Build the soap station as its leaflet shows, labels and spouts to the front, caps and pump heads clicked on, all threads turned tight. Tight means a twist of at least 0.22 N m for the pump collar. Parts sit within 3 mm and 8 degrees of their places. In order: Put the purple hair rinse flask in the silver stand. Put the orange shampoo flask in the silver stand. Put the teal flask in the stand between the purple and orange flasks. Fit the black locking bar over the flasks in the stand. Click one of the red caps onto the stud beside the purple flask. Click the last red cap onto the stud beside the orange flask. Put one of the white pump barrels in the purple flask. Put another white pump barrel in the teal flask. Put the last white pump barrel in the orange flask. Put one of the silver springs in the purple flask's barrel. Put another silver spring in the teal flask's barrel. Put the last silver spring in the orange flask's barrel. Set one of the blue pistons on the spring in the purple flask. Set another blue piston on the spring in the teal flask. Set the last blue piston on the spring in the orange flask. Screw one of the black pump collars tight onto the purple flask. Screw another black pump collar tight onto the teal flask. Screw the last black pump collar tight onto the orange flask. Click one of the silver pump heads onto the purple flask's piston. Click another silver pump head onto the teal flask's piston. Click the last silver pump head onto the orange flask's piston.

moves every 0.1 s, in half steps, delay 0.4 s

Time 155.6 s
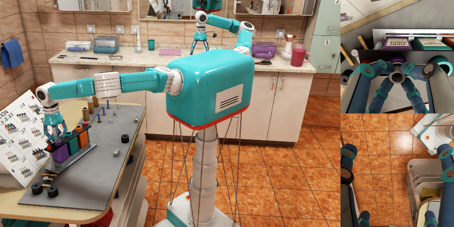C528 R543639722499600499422499437126t500427623i572500623m500572623r428500623e613606725 L373678529500600500470500595019t500516623i516500623m500483623r483500623e438607505

Li502500500
L502494499t500501500
L500480500
L501464504
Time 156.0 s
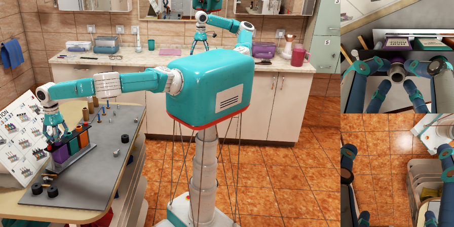C528 R543639722499600499422499437126t500427623i572500623m500572623r428500623e613606725 L373678529500600500470500595031t500522623i522500623m500478623r478500623e438607505

L502448524
L503442552
L504464584
L505490610
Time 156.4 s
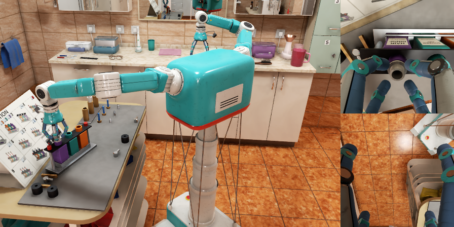C528 R543639722499600499422499437126t500427623i572500623m500572623r428500623e613606725 L372676529500600500470500595032t500523623i523500623m500477623r477500623e438607505

L505502623
L505506623
L506506621
L508506620
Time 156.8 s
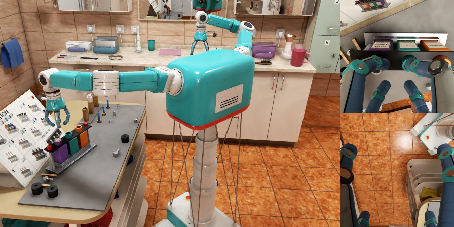C528 R543639722499600499422499437126t500427623i572500623m500572623r428500623e613606725 L373667543500600500470500595033t500523623i523500623m500477623r477500623e436606507

L506506621501500502500
L505506623
L506506621e463490590
L506506621
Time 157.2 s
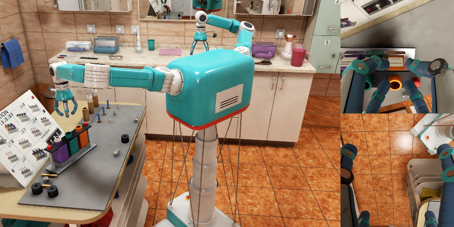C528 R543639722499600499422499437126t500427623i572500623m500572623r428500623e613606725 L374668570501600500470501595033t500523623i523500623m500477623r477500623e426604519

L506502621
L508506623
L508506623
L506506621
